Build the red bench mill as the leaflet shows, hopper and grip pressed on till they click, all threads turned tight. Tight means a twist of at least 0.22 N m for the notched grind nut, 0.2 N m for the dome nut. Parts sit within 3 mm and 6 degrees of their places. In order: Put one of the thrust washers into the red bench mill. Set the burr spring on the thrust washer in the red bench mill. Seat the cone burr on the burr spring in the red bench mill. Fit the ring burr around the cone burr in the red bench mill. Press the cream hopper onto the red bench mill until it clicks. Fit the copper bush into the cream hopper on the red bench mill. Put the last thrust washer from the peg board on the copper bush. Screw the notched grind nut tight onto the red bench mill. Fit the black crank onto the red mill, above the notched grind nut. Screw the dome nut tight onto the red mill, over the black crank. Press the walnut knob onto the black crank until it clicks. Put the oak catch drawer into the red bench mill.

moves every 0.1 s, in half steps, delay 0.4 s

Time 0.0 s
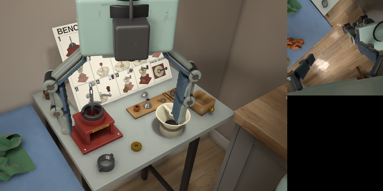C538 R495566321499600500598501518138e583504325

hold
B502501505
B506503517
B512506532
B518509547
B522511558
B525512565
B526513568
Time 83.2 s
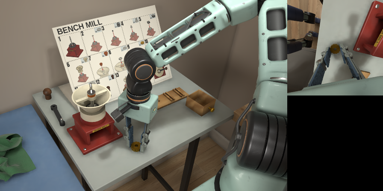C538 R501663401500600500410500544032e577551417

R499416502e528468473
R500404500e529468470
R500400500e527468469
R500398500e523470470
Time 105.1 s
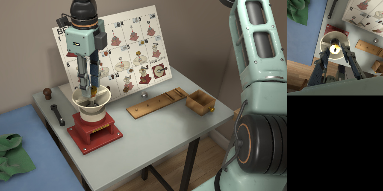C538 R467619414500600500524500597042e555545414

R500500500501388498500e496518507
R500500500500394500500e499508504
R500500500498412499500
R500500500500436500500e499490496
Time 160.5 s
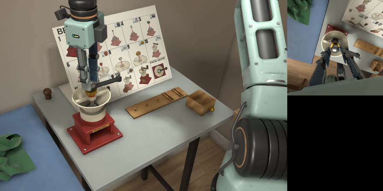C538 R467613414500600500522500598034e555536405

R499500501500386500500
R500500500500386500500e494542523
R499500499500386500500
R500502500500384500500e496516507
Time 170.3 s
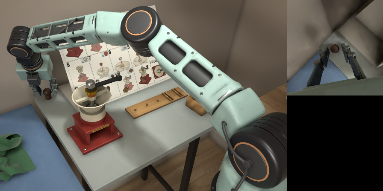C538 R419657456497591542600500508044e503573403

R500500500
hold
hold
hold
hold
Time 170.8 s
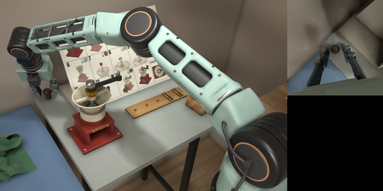C538 R419658457497590542600500508041e503573403

R500498500500500500492
R500488500
R501476499499498499500
R506470494499492496500
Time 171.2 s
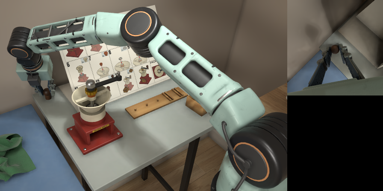C538 R419658457497590542600500508028e503573403

R511466486499484493500
R520454469497468486500
R527438456495454480500
R537428450493444476500
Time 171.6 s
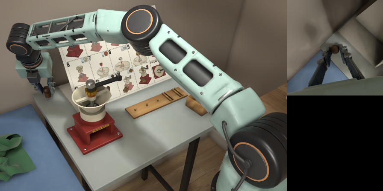C538 R419654456497591542600499509028e504572403

R543424450492438474500
R553422451489434480500
R563426458487434487500
R574430470487432496500
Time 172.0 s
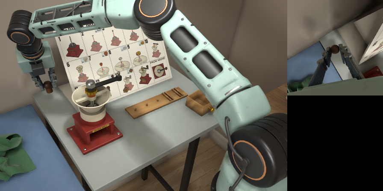C538 R424643449496592539592489536028e510562405

R581436477487432501500
R585440481486432505500
R585440481483432508500
R587442480482432510500
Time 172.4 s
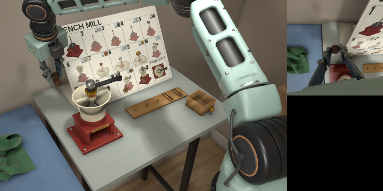C538 R437626439489595530561482577028e527548407

R587446480483434511500
R589452480486440514500
R594460481488450517500e607554507
R594472481491464514500e600550497
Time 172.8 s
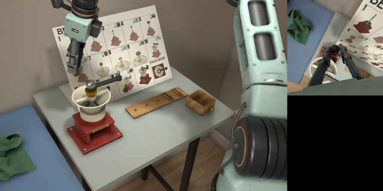C538 R455613434473596511515493599028e557543410

R585486484496476510500e584538488
R560496487499486504500
R535502493
R517504497
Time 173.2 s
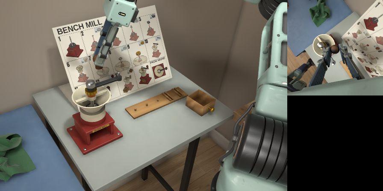C538 R476603430462592490474500597028e582552412

hold
hold
hold
R503506500
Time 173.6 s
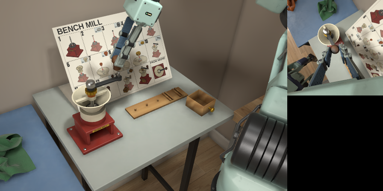C538 R487603427460591486466499594028e596557410

R503512500
R503514500499500501500
R501514501
R500514500
R500516500
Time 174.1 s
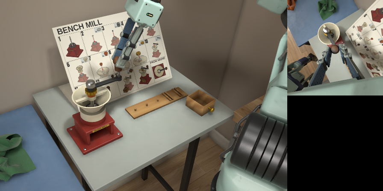C538 R488603427461591486466500594028e597557409

R500516500
R500516500e503496497
R500510500
hold
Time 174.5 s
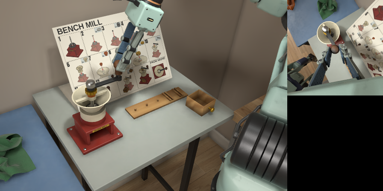C538 R488607427460591486466500594028e598559410

hold
R499506499
R499512499
R499516499
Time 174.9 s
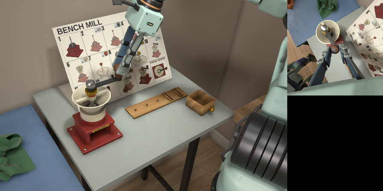C538 R488609427460590486466500594028e598559409

R496520499
hold
hold
R497510497
R499502499
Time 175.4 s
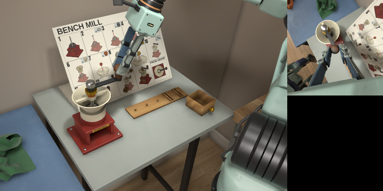C538 R488610427459590486466500594028e599559409

R499496499
R500494500
R500492500
hold
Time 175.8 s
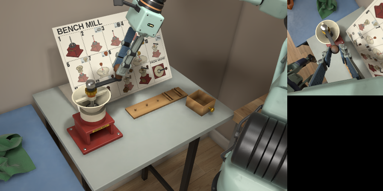C538 R488610427459590486466500594028e599559409

hold
R500494500500500500510
R500494500500500500509
hold
hold
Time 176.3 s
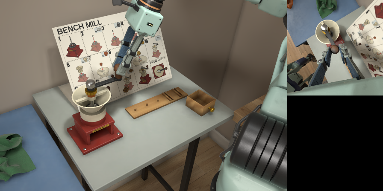C538 R488609427460591486466500594028e598558409

R501494499
R501482499
R503474500
R504474501500496500500
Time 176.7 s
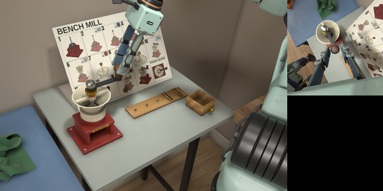C538 R488608427460591486466499594037e598558409

R517484503506488500500
R535504505511478497500
R556520509517466497500
R573530512521452496500e543512481
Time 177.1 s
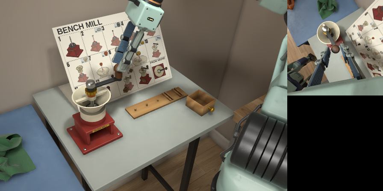C538 R488605427460591486466500594037e598556408

R586536514523444495500e547508474
R593538512524440493500e548502467
R593538512523438492500e546492461
R595538514523436492500e543496461
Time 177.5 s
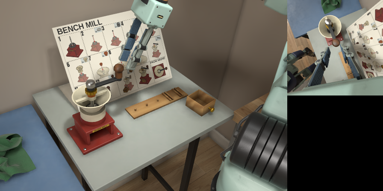C538 R496605428464592487451493587037e602558407

R595538514521436490500e541500462
R596538515518436490500e537496461
R593538515517436489500e532486458
R592538514516434487500e532494461
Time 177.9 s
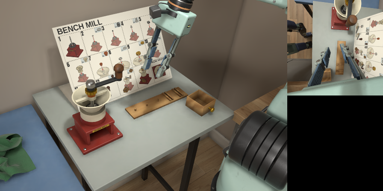C538 R516613431473596490418482555037e613558400

R593538512513434487500e530496462
R595538514511434489500e532508464
R592540514510436487500
R586548514507440487500
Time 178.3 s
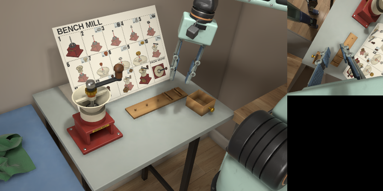C538 R537622435483598494402484507037e622558391

R565556512507452490500e523522480
R542566506504468493500e510504487
R523562503501482496500e503502497
R507544501e501510504
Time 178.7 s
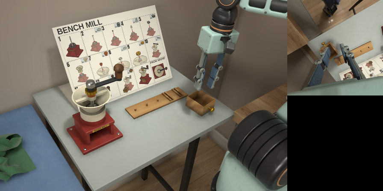C538 R558631437494600498410494458037e629561383

R500524500
hold
hold
hold
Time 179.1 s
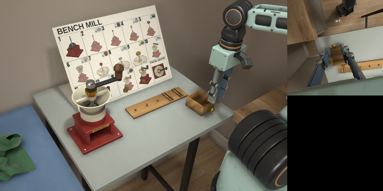C538 R568644439500600500424499435037e632564380

R500500500
R500504503500500500497
R501512507
R501520510e496502507
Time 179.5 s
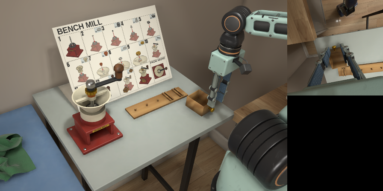C538 R568647439500600500424500435037e633565381

R501530510e490488507
R501532507e490486507
R500532503
R500530500
R499524499
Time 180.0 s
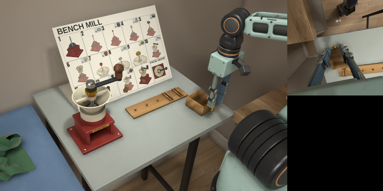C538 R569650440500600500424500435034e632566382

R500516500
hold
hold
hold
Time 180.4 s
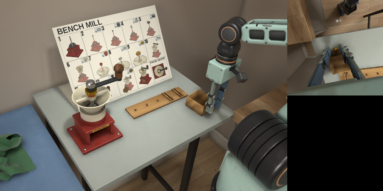C538 R569657441500600500424500435034e631565383

R500500500500500500475
hold
hold
hold
hold
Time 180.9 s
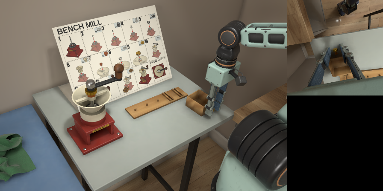C538 R569659441500600500424500435034e631566384

hold
R500492500500500500493
R500480500
R496474496
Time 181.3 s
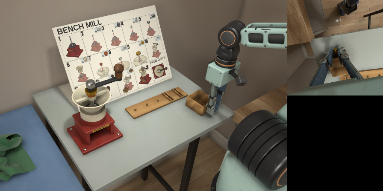C538 R569659441500600500424500435016e631566384

R487476490
R471484476
R451490458500502500500
R434496447
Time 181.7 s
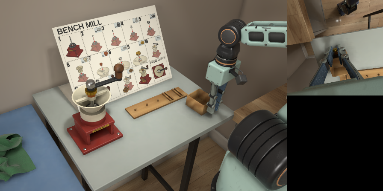C538 R569657441500600500424500435016e631565383

R426498438500502500500e477488522
R422498434499504501500e473486527
R422496434499504501500e466486534
R420498435
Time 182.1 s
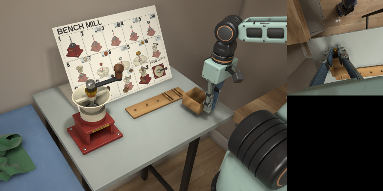C538 R562653436500600500424500436016e629561383

R419498434499502501500
R422498434499504501500
R422498434
R422496434499502501500e430488546
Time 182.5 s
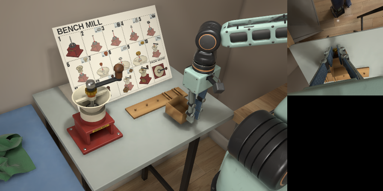C538 R545653422501600500422501437016e623558389

R419496434499504501500e422490546
R420498435e413488543
R420498435499502501500e406488539
R422498434500504503500e402488531
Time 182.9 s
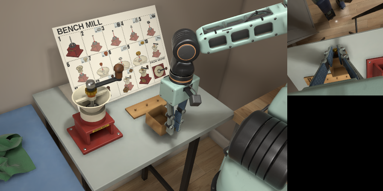C538 R528652407501600500421501439016e609553399

R423498435e398490524
R430500445499502501500e404494519
R441502463499502501500e422500512
R456506481499502501500e448506509
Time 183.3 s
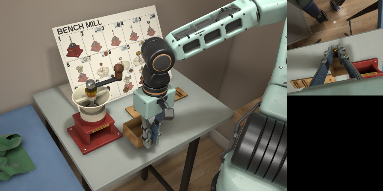C538 R509652393501600500419501441016e589550409

R473510501e473510507
R484508510e489510506
R493504507
hold
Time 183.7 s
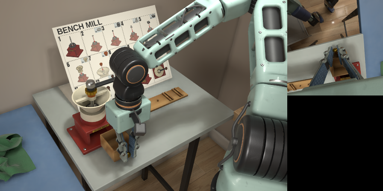C538 R494652381501600500418501442016e568548413

hold
hold
R500508506
R498514510
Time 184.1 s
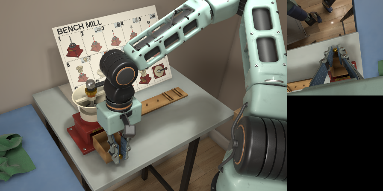C538 R490654381500600499418500443016e564550415

R493510513
R488504517
R487500518
R490500515
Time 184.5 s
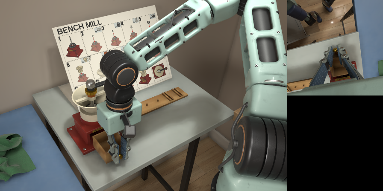C538 R490654382500600500418500443016e564550415

R490500513
R491500511
hold
hold
